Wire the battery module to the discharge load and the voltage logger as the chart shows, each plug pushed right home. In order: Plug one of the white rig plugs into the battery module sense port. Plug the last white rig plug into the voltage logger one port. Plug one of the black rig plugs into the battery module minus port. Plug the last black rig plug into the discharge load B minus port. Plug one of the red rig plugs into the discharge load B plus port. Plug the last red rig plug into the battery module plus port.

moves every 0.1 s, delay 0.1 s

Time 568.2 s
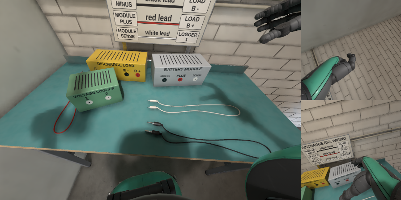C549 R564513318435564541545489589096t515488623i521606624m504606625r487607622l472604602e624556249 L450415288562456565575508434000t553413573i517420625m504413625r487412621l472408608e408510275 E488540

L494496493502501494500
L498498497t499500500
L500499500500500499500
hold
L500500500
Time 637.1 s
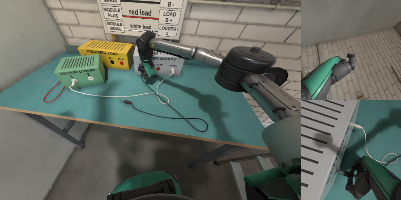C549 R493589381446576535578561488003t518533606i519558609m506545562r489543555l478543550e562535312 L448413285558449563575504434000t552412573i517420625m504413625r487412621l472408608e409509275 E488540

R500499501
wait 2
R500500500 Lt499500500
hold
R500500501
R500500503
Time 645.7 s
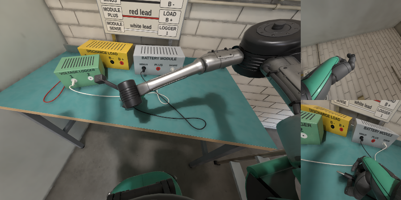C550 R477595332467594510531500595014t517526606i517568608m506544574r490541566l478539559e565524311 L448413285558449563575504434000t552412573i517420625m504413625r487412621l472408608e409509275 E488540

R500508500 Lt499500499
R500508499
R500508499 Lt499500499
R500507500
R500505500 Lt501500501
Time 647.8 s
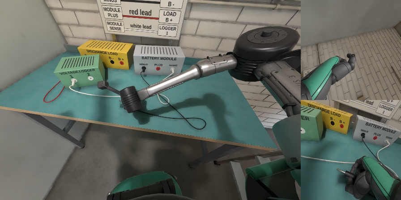C549 R477600332467594511531500595005t518531607i519559609m506544574r490541566l478539559e565526311 L448413285558449563575504434000t552412573i517420625m504413625r487412621l472408608e409509275 E488540

Rt502515491i503486490r500500497 Lt499500499
Rt501511495i502489494m500500497l501500497 Lt499500500
Rt500505498i501494497m500500497r500500497 Lt501500501
Rm500500497r500500497l501500498
R500499500m500500497l500500498
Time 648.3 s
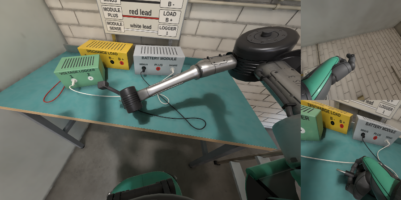C550 R477600332467594511531500595003t518533606i519559608m507544569r490541562l479539556e565526311 L448413285558449563575504434000t552412573i517420625m504413625r487412621l472408608e409509275 E488540

R500498500m500500497r500500497l500500498
R500497500 Lt501500500
R500495500m500500497r500501497l500501498
R500492500
R500487500m500500497r500501498l500501498
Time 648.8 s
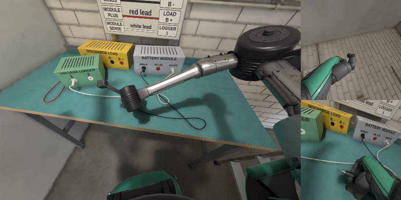C550 R477598332467594510531500595003t518534606i518559608m507544565r490541558l479540553e565525311 L448413285558449563575504434000t553412573i517420625m504413625r487412621l472408608e409509275 E488540

R500483500
R500482500 Lt499500500
R500484500m500501499r499501499l500501499
R500491500
R500497500
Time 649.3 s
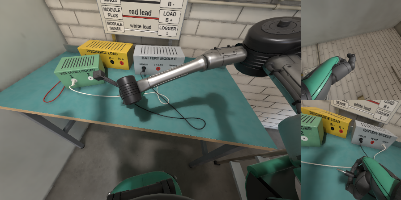C549 R477590332467594510531500595003t518534606i518559608m507545563r490542556l478541551e567521310 L448413285558449563575504434000t552412573i517420625m504413625r487412621l472408608e409509275 E488540

hold
hold
R500495500 Lt499500499
R500490500
R502485501501502501500 Lt499500499
R506481503503506501500e503490498
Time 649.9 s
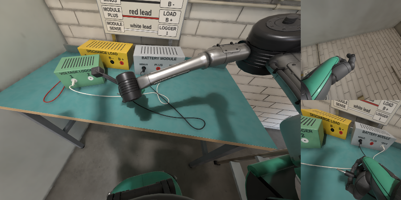C550 R477586332467594511532500595003t518534606i518559608m507545563r490542556l478542551e568520310 L448413285558449563575504434000t551412572i517420625m504413625r487412621l472408608e409509275 E488540

R511477507505510503500e505489497 Lt501500501
R515476510507514505500e507491497
R520478514509519506500e505492497
R525482517511523508500i502492495r500501499
R528484520513525511500t501507496i502490494
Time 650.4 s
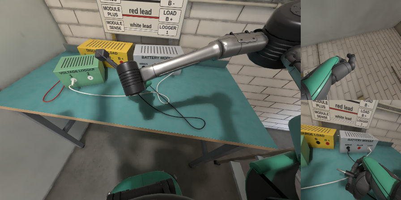C549 R487574339464587535559492580003t518534606i519559608m507545563r490542556l478542551e571515308 L448413285558449563575504434000t552412573i517420625m504413625r487412621l472408608e409509275 E488540

R531488521513526512500t501509495i502488493
R531487522512525513500t501510495i502487493
R529488521511522513500t501512494i502486492e509498497
R525490518510518512500t501513493i503485491e507491496
R520491515508514510500t502509495i500488493e505488496
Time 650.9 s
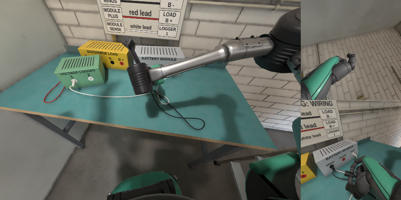C549 R503568352468567567588495547002t517534605i522558607m507545563r490543556l478542551e576516307 L447414285558449563575504434000t552412573i517420625m504413625r487412621l472408608e408510275 E488540

R514495510505510507500t502505498i498492496m500500499l500501499e502491498
R509495507503506504500t502504498i499493496e501493499
R504497503502503502500
Rl501499500
R500501499 Lt499500500
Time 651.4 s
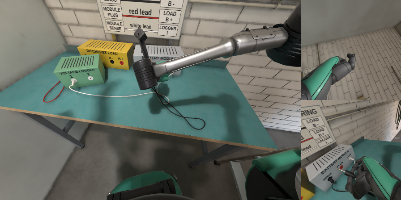C550 R507564355470560574593500537003t519533606i518559607m507545562r490543555l478543550e577512306 L448413285558449563575504434000t552412573i517420625m504413625r487412621l472408608e409509275 E488540

R500500500
Lt499500499
B500500501
Lt499500499 B504506509
B511517525
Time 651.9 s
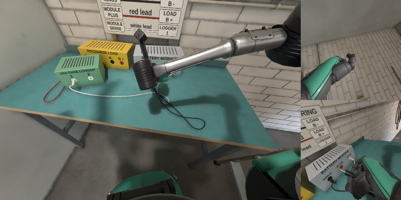C549 R507564355470560574593500537003t519533606i518559607m507545562r490543555l478542550e575512306 L448412285559449563575504434000t551412572i517420625m504413625r487412621l472408608e408509275 E488540

Lt501500501 B517529541
Lt502500501 B522538554
B525544562
B526546565
B525544563
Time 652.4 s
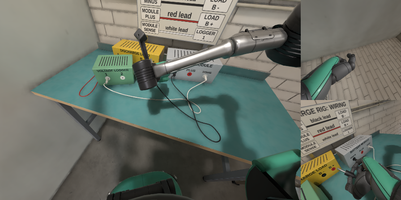C550 R507565355470560574593500537003t519533606i518559607m507545562r490543555l478542550e582512302 L447413285558449563575503434000t552412573i517420625m504413625r487412621l472408608e414509275 E488540

B522538555
B517529542
B511518525
hold
hold
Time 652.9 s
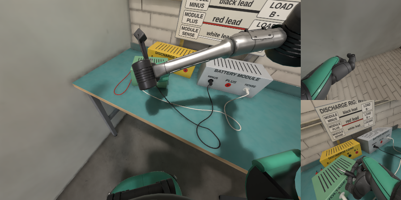C550 R508565355471560574593499537003t519533606i518559607m507545562r490543555l478542550e578512306 L447413285558449563575503434000t552412573i517420625m504413625r487412621l472408608e410509274 E488540

hold
hold
Lt499500500
hold
hold
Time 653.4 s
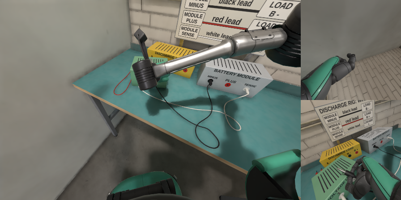C550 R507565355470560574593500537003t519533606i518559607m507545562r490543555l478542550e577512306 L447413285558449563575503434000t552412573i517420625m504413625r487412621l472408608e409509275 E488540

hold
Lt499500499
hold
hold
R502499501498502501500 Lt501500501
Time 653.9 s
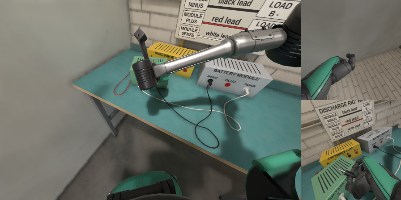C550 R507564355470560574593500537003t519533606i518559607m507545562r490543555l478542550e577512306 L448413285558449563575504434000t551412572i517420625m504413625r487412621l472408608e409509275 E488540

R505498503497504503500
R509497507494507506500 Lt502500501
R513496510490510509500t499504498m500500501
R517495514487513512500
R522495517485516516500
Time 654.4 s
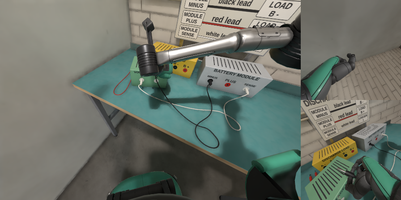C550 R513563359473567569596517521003t518533606i518559607m507545562r490543555l478542550e581513305 L448413285558449563575504434000t553412573i517420625m504413625r487412621l472408608e409509275 E488540

R525496518485516520500t500505497i502492496
R528499519485515522500t500507496i502490494
R529504520487514524500t501509495i503489493
R529508520490514526500t501508496i502490494
R529516519494512527500t501509496i502489494
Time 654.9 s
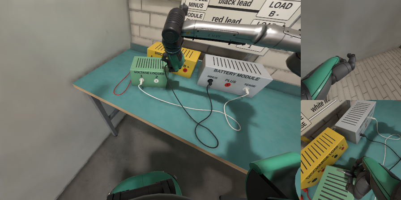C550 R527565369461569561580558486003t517534606i521558607m507545563r490543555l478542550e595520299 L448413285558449563575504434000t553412573i517420625m504413625r487412621l472408608e409509275 E488540

R528524517497510527500t502510495i500487493 Lt499500500
R525530514500509524500t502512494i501486492
R521533511502508520500t502514492i501485490
R514533508503505515500
R509530505503503511500i503485491 Lt499500499
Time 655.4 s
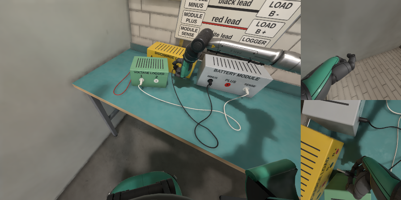C550 R539580377446550568548585476002t518534605i518558607m507545563r490543555l478542550e608531290 L448413285559449563575504434000t552412573i517420625m504413625r487412621l472408608e409509275 E488540

R505523502t502513493e505505495
R502515500501500502500
R499507499t501511494i502486492
R500504499500500500500t501507497i501490495m500500499 Lt501500501
Rt500503498i500493497
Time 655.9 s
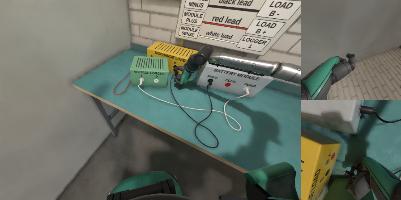C550 R540587378445545570542588477003t518534606i519558607m507545563r490543555l478542550e610532288 L448412285558449563575504434000t551412572i517420625m504413625r487412621l472408608e409509275 E488540

hold
Lt501500500
Rm500500501 Lt501500500
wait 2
R498499502
R496500504
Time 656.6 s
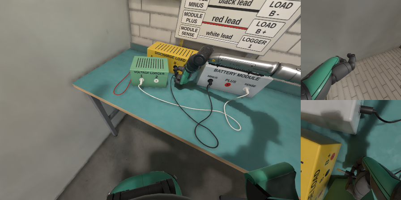C550 R540587378445546570543587477003t518533606i518559608m507545563r490543555l478542550e609532288 L448413285558449563575504434000t553412573i517420625m504413625r487412621l472408608e409509275 E488540

R494501507499500500500 Lt499500500
R492501510
R491500511
R492500511500501501500
R495500509
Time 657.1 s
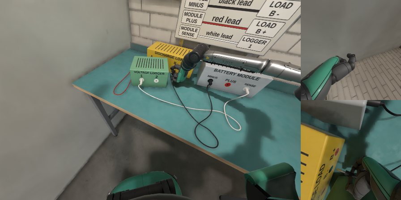C550 R536588384445546569542587475003t518533606i518559608m507545563r490543555l478542550e604533293 L448413285558449563575504434000t552412573i517420625m504413625r487412621l472408608e409509275 E488540

R497500508
R500500506 Lt499500499
R501500503
R501499501
hold
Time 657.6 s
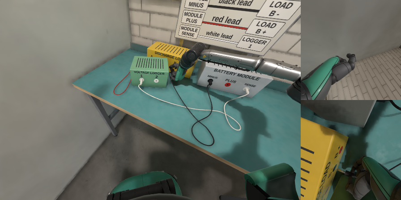C550 R536588386445546570541588475003t518533606i518559608m507545563r490543555l478542550e603533295 L448413285558449563575504434000t551412572i517420625m504413625r487412621l472408608e409509275 E488540

Lt501500501
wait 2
R501500501
R502500502 Lt501500500
R502500503
R502500504
R503500504
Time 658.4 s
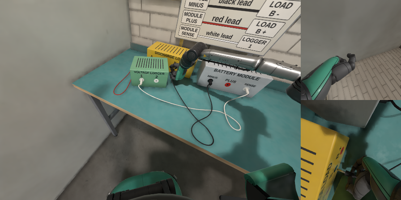C550 R536588387445546570541588475003t518533606i518559608m507545563r490543555l478542550e602533295 L448413285558449563575504434000t553412573i517420625m504413625r487412621l472408608e409509275 E488540

R503500504
R502499503 Lt499500500
R501499503
hold
R501500500
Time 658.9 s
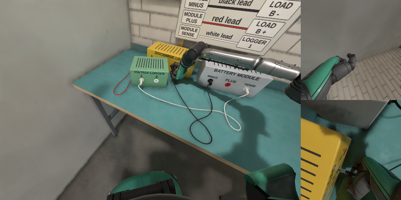C550 R537588389445546570541588475003t518533606i518559608m507545563r490543555l478542550e602533295 L448413285558449563575504434000t552413573i517420625m504413625r487412621l472408608e409509275 E488540

hold
hold
R501500501 Lt499500499
R501500503
R502499505499500500500 Lt499500499
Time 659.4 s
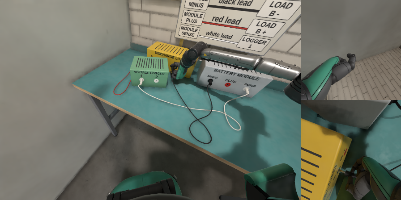C550 R538588390445546570541588475003t518533606i518559608m507545563r490543555l478542550e602533295 L448413285558449563575504434000t552413573i517420625m504413625r487412621l472408608e409509275 E488540

R503499506
R504499507498502501500t501504498i502491495 Lt501500501
R504499508496503502500t501506497i502490494
R503499508497502502500t501508496i502488492
R504499508498502501500t502510495i503487492
